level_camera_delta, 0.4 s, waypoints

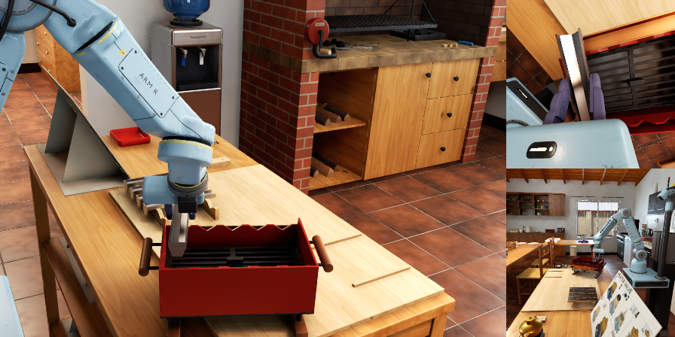R -98 472 910, -3 88 47, 100 0 7, 29. Base. Camera 657, 2 38 92, 100 -4 0

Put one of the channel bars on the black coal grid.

R499504493500497500471
